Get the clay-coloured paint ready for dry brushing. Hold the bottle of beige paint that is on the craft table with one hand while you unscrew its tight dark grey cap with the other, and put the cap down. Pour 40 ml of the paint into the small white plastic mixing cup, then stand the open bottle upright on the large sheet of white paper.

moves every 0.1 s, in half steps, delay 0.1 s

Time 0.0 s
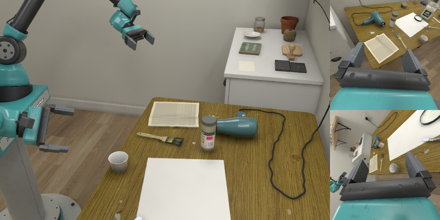C531 R434624431593532521495564423094 L472621600564535431426501433094

hold
L506502491
L514508475499498498500
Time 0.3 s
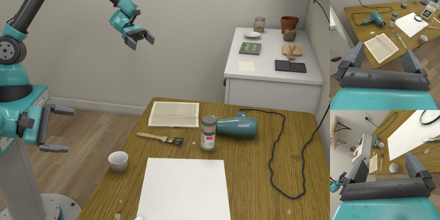C531 R434624431592532521495564423094 L473621600564535431426501433094

L524514458499496496500
L534518441498494494500
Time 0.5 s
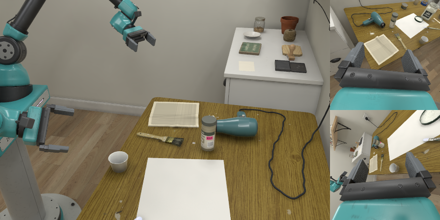C531 R434624431593532521495564423094 L475622595565533432427502431094

L542522428497494492500
L544524421496494495500
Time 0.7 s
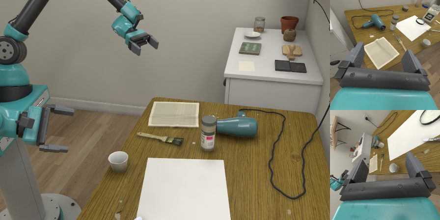C531 R434624431593532521495564423094 L479624589567532433429503430094

L548526416496494495500
L548526416496492495500
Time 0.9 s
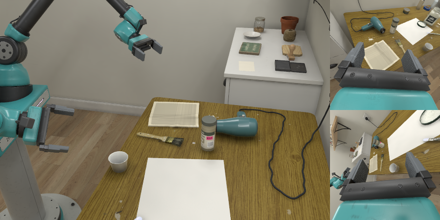C531 R434624431593532521495564423094 L484627580569530434430503429094

L548526413496492495500
L547524414498494497500
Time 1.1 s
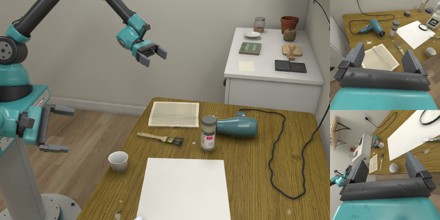C531 R434624431593532521495564423094 L489630571571528436432504426094

L548526416499494498500
L548526416499494498500
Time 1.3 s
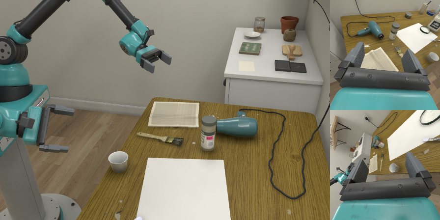C531 R434624431593532521495564423094 L494633561573527437434504425094

L548526416499494498500
L548526416499494498500
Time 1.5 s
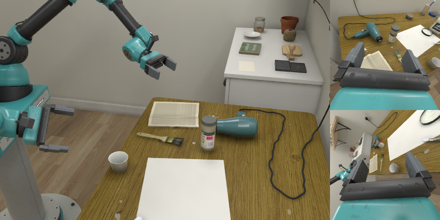C531 R434624431593532521495564423094 L501636550575526439436504423094

L548528413498494501500
L548528416498494501500
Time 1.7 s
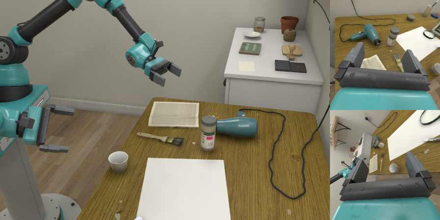C531 R434624430593532521495564423094 L506640540576526441438503422094

L546526417498496501500
L546526417500496503500
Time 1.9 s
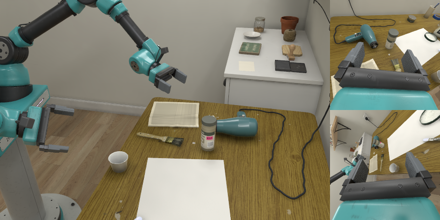C531 R434624430593532521495564423094 L510642533577527442439503421094

L545526418500496503500
L542524425500496503500
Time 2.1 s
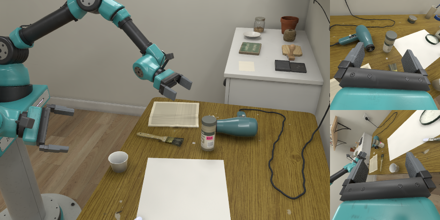C531 R434624430593532521495564423094 L516646521577528443440502420094

L535518443500498503500
L526514457500500503500
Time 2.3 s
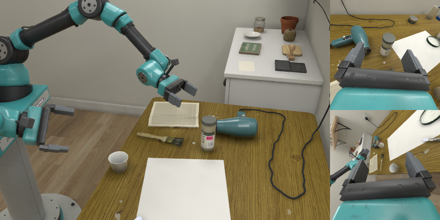C531 R434624431593532521495564423094 L519647516577528443441501420094

L516508474
L508504484
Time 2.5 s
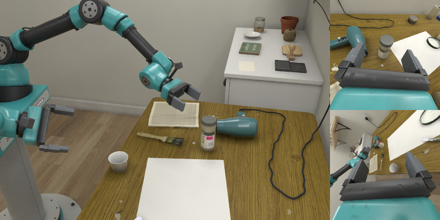C531 R434624431593532521495564423094 L522649511577529443440500420094

L504502492500498500500
hold
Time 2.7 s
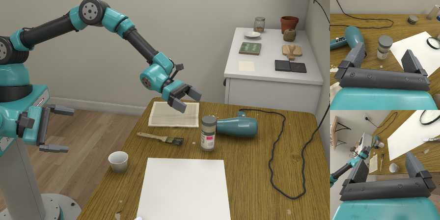C531 R434624430593532521495564423094 L522649511577529443441500420094

hold
L501502502
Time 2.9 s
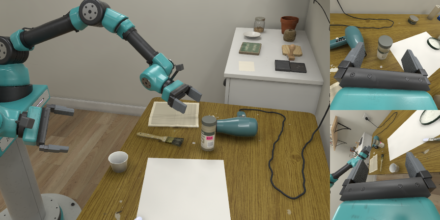C531 R434624430593532521495564423094 L522649510577529444441500419094

L505516496499500498500
L510532490496500495500
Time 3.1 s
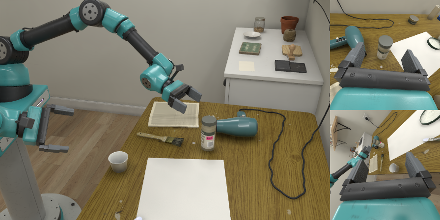C531 R434624430593532521495564423094 L523651510578529444441500419094

L519554482494500492500
L524568475492500489500
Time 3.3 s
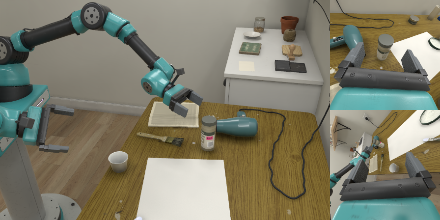C531 R434624431593532521495564423094 L525656508578525443441500419094

L532574469492500489500
L538568467493500490491
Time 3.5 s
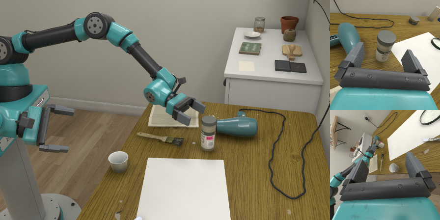C531 R434624431593532521495564423094 L527662506579521442441500419094

L538558467494500492500
L536546471495500494486
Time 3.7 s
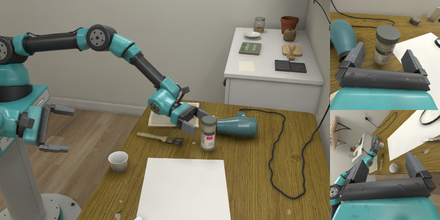C531 R434624431593532521495564423094 L531670502580517442441500419088

L532532477496500495500
L528522480496500495500
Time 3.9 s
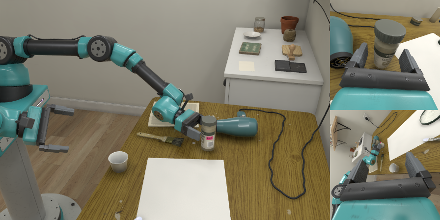C531 R434624431593532521495564423094 L535674499580514441441500419079

L519512486
L511508492
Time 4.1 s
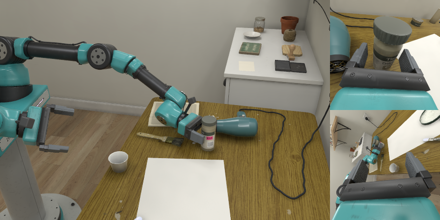C531 R434624430593532521495564423094 L538676497580512441441500420079

hold
L502502499
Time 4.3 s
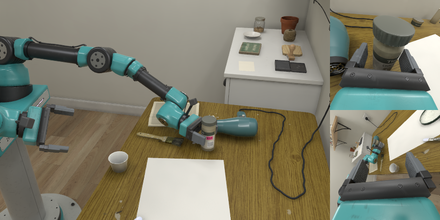C531 R434624430593532521495564423094 L539677496580512441441500419079

hold
hold
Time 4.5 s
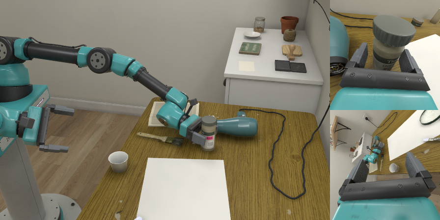C531 R434624430593532521495564423094 L539677496580512441441500419079

R500500500500500500492 L500500500500500500492
hold
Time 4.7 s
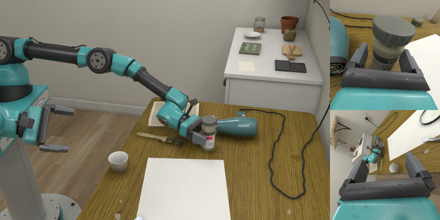C531 R434624430593532521495564423094 L539677496580512441441500419079

R500500500500500500492 L500500500500500500492
R500500500500500500492 L500500500500500500492
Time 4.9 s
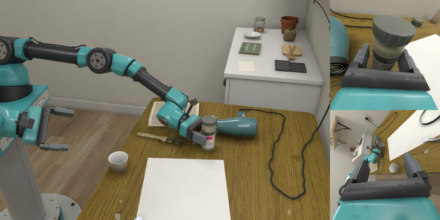C531 R434624430593532521495564423081 L539677496580512441441500419066

R500500500500500500495 L500500500500500500492
L500500500500500500492
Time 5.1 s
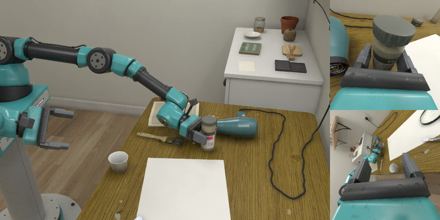C531 R434624430593532521495564423076 L539677496580512441441500419058

L500500500500500500492
L500500500500500500492
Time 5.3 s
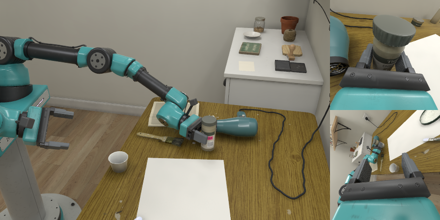C531 R434624430593532521495564423076 L539677496580512441441500419052

hold
hold
R501500502500498500492 L500498500500500500492
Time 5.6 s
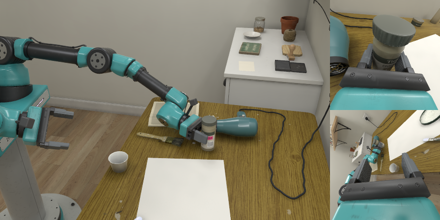C531 R434624430593532521495564423076 L539677496580512441441500419052

R504500509500494500500 L500488500
R508498519501486502500 L500476500
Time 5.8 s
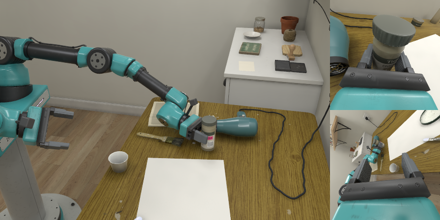C531 R434624431592532521496564423075 L539677496580512441441500419052

R513498532502476503495 L500462500
R519498543501468504500 L497454500
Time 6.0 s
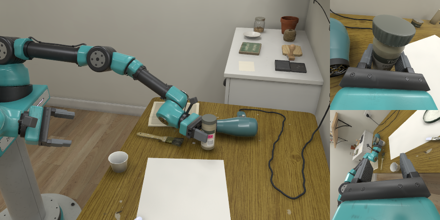C531 R435623433590532528501564423064 L539673496580512441441500419052

R525498551501462504500 L493448500
R527498557500458507500 L484450502
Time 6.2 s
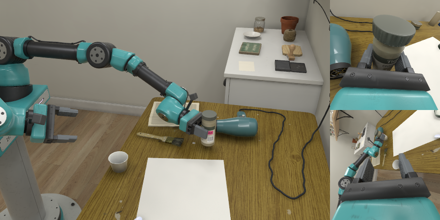C531 R437623437587533537507564424063 L539669496580512441441500419052

R526498560498458511500 L469458505500502500500
R523496560497458512500 L453468507500504500500
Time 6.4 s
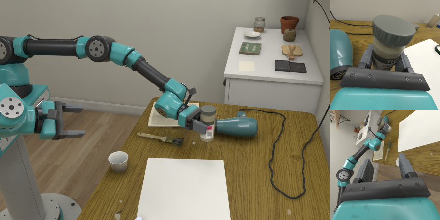C531 R440623445577536553520565427063 L536663496580512441441500419052

R523496560493458515500 L439480507500504500500
R524500557491460514500 L431490508500506500500
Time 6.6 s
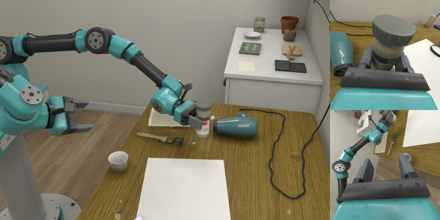C531 R442622450568539562527565429063 L532660497579512441440500420052

R525500558488460514500 L425498510
R527500557485462516500 L424500508499506498500
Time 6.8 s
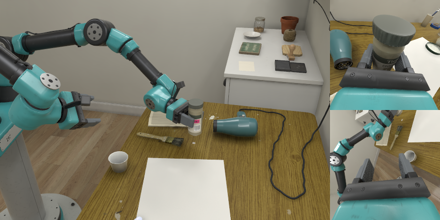C531 R446622458552547571536564432063 L522659498578513439438500421052

R527498557480464517500 L426500507499506498500
R525500558477464516500 L425500510500506500500
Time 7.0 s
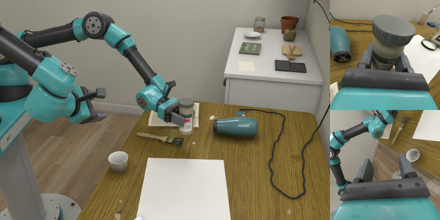C531 R449622464538554575541562433063 L514659499577512437437500422052

R525500556476468515500 L425500510500506500500
R528500556472470516500 L424500508498506501500
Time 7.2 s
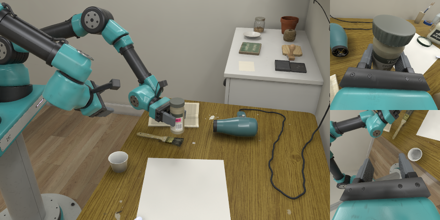C531 R451622470525563574547559434063 L506659500576512436435500424052

R528500556468470513500 L424500508498506501500
R530500555465472510500 L427502508500506500500
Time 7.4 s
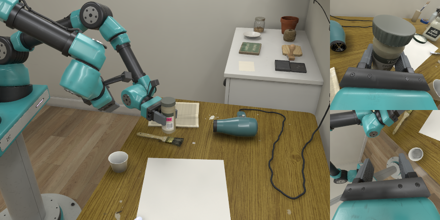C531 R455622476513572568551554433063 L497659501575512434434500425052

R530500552463476507500 L431502508
R531500554461480504500 L436500507500504500500
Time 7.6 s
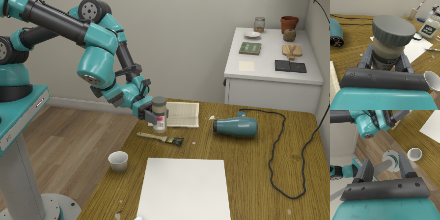C531 R457622481505579561555549432063 L491659502574512433433500426052

R530502552460484499500 L445500505500506500500
R532502551459486495500 L456500504
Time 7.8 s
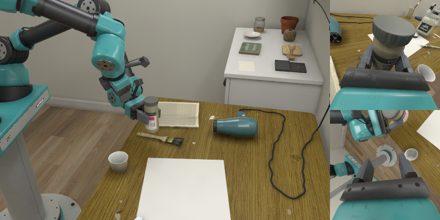C531 R461622487500587549560540430063 L484659503573513433432500427052

R535508551458490493500 L470500502
R538516552458492493500 L480500502
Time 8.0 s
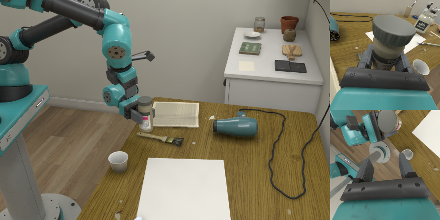C531 R465622493499595531565524428063 L478659504572513431431500428052

R534528550462496495500 L490500500500502500500
R530536545468498496500
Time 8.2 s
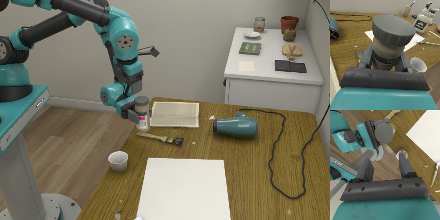C531 R470624499500599516567512427063 L476659504572513431431500428052

R521536532477502499500 L500500500
R514532519487504502500
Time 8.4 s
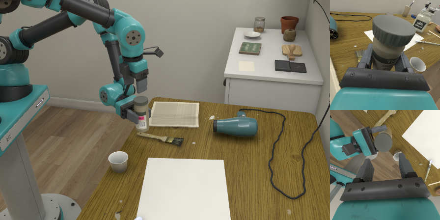C531 R472628504501600505568503427063 L476659504571513431430500428052

R507522510494502502500
R504512505496502501500
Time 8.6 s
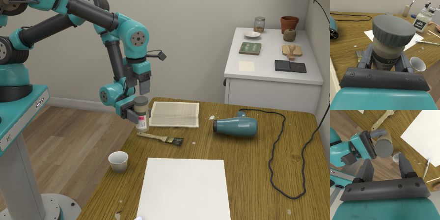C531 R474631505500600501567501425063 L476659504571513431430500428052

hold
hold
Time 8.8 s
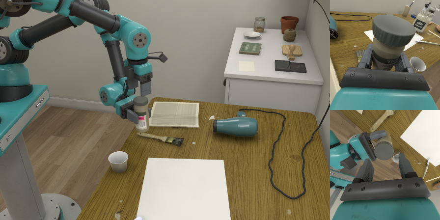C531 R474633506500600499566500425063 L476659504571513431430500428052

R500500500
hold
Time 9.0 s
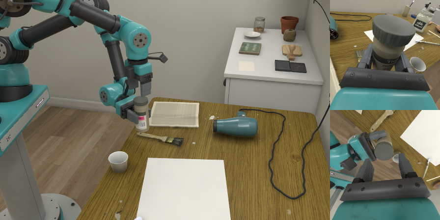C531 R474633506500600499566500425063 L476659504571513431430500428052

R500502500
R501516504
R502532506
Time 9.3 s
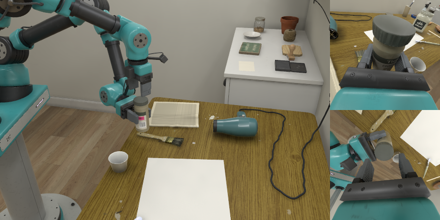C531 R474633506500600500566500425063 L476659504571513431430500428052

R501538504
R501538502
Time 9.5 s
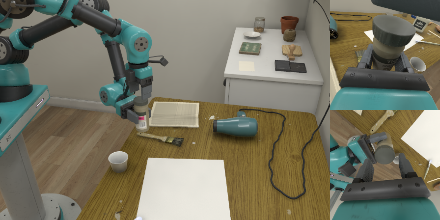C531 R474637507500600500566500425063 L476659504571513431430500428052

R501534502
R500526500
